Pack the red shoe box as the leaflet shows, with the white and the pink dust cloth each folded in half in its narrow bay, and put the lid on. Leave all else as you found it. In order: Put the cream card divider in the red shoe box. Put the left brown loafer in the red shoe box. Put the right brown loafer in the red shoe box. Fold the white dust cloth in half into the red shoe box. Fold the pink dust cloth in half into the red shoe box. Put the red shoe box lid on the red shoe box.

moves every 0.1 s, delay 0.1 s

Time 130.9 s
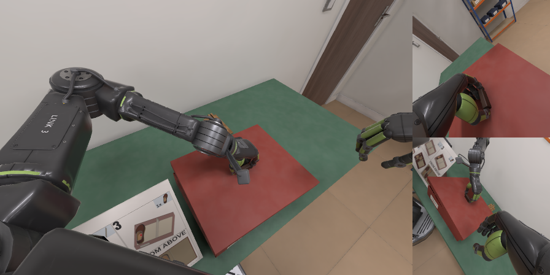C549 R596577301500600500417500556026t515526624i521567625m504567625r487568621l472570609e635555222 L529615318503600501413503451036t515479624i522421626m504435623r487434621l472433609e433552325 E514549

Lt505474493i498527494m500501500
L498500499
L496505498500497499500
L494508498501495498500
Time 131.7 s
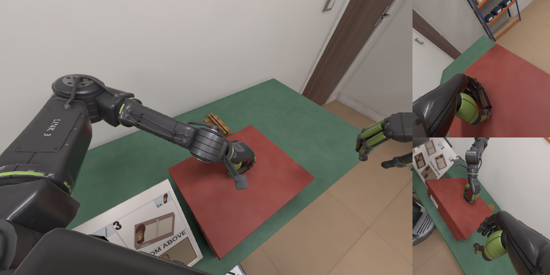C549 R596577301500600500417500556026t515526624i521567625m504567625r487568621l472570609e635555222 L528618317505600502415505447036t516480625i521421626m504436623r487434621l472433609e432555324 E514549

L499502499500502500500
L498506499500504500500
L498510500
L499511500e502505500
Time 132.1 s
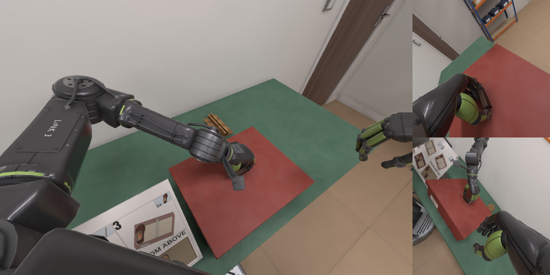C549 R596577301500600500417500556026t515526624i521567625m504567625r487568621l472570609e635555222 L528620317504600502413505451036t516480625i521421626m504436623r487434621l472433609e431556324 E514549

L499507499
hold
hold
Lt503474493
hold
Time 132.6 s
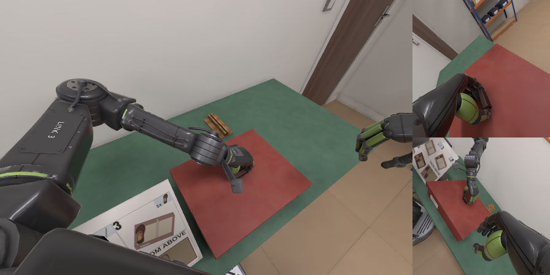C549 R596577301500600500417500556026t515526624i521567625m504567625r487568621l472570609e635555222 L528623317504600502413505451036t516480625i521421626m504436623r487434621l472433609e432558324 E514549

hold
L499503499
L499508498
L498509497
L498508498
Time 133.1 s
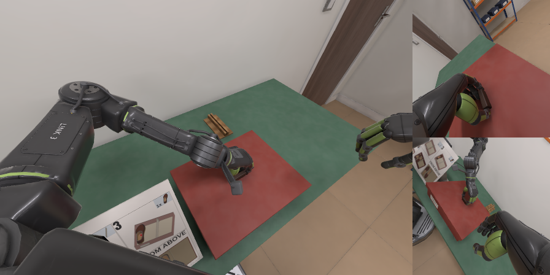C549 R596577301500600500417500556026t515526624i521567625m504567625r487568621l472570609e635555222 L528626317504600502413505450036t516480625i521421626m504436623r487434621l472433609e432559324 E514549

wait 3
L498500499t501487498i500514498
Lt500501500i500501500
Lt500502500i500498500m500498500r500498500l500498500
Lt500504500i500496500m500495500r500495500l500495500
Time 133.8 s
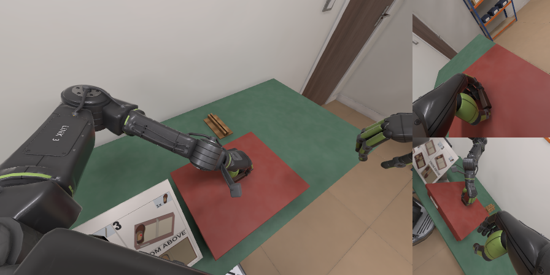C549 R596577301500600500417500556026t515526624i521567625m504567625r487568621l472570609e635555222 L527628317505600502413505450037t515480625i521420626m504436623r487434621l472433609e432561324 E514549

L499499499t500511499i500491499m500485501r500484500l500484500
Lt500514500i500486499m500481502r500484501l500482501
Lt500510500i500491499m500483501r500485500
Li500501500r500491500l501495500
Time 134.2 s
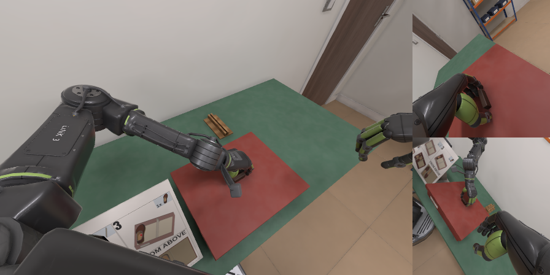C549 R596577301500600500417500556026t515526624i521567625m504567625r487568621l472570609e635555222 L527628317504600502413505450058t515490624i521410626m504423625r487421622l472418610e432561324 E514549

Li500507500m500496500l500497499
hold
L499494499t500499500
L499484499m500499500
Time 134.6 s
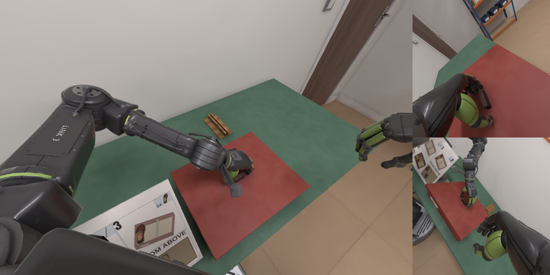C549 R596577301500600500417500556026t515526624i521567625m504567625r487568621l472570609e635555222 L527628317504600502413505451067t515495624i521412625m504413625r487412622l473412610e432561324 E514549

L498472500
L498461500e497470502
L498455501e497466500
L497454502e495466498
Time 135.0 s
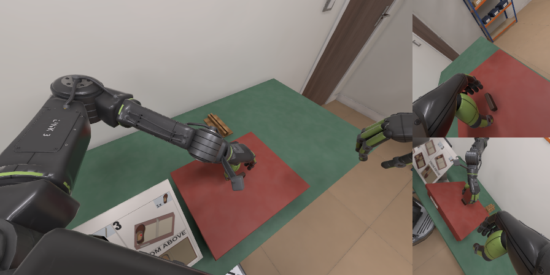C549 R596577301500600500417500556026t515526624i521567625m504567625r487568621l472570609e635555222 L527616317505600502413505450066t515494624i521413625m504413625r487412622l473412610e431553324 E514549

L497453504
L496454505
L495453505
L495453505
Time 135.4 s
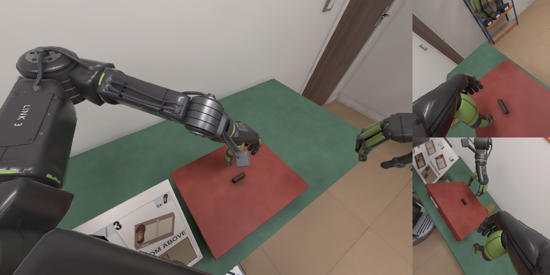C549 R596577301500600500417500556026t515526624i521567625m504567625r487568621l472570609e635555222 L526597319505600502413505451066t515494624i521413625m504413625r487412622l473412610e428540323 E514549

L496458505
L497467504e497481493
L497479502
L498490500
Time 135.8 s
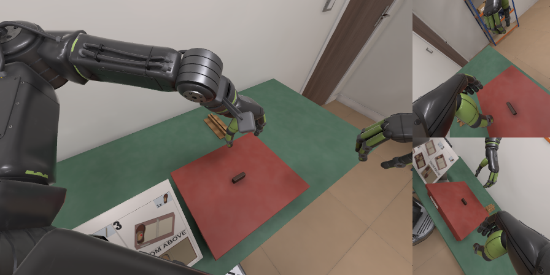C549 R596577301500600500417500556026t515526624i521567625m504567625r487568621l472570609e635555222 L525579321505600502413505451066t515494624i521413625m504413625r487412622l473412610e425530320 E514549

hold
hold
hold
hold
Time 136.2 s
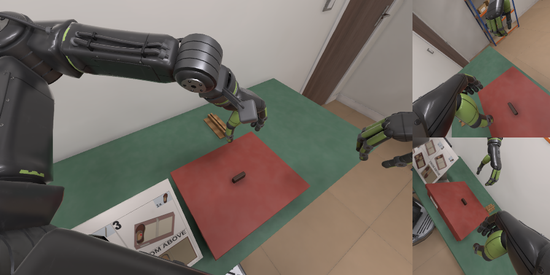C549 R596577301500600500417500556026t515526624i521567625m504567625r487568621l472570609e635555223 L525576321505600502413505451066t515494624i521413625m504413625r487412622l473412610e425528319 E514549

hold
hold
hold
hold
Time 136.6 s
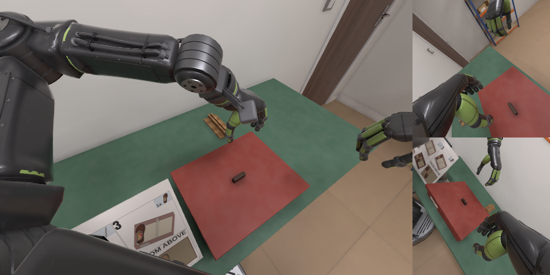C549 R596577301500600500417500556026t515526624i521567625m504567625r487568621l472570609e635555223 L525576321505600502413505451066t515494624i521413625m504413625r487412622l473412610e425528319 E514549

hold
hold
hold
hold
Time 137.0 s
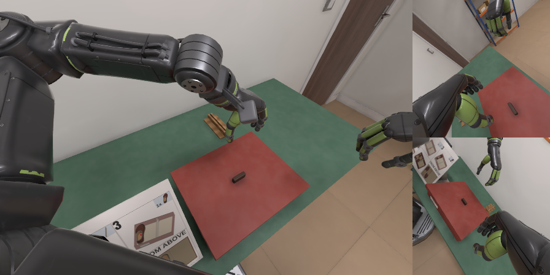C549 R596577301500600500417500556026t515526624i521567625m504567625r487568621l472570609e635555223 L525576321505600502413505451066t515494624i521413625m504413625r487412622l473412610e425528319 E514549

done
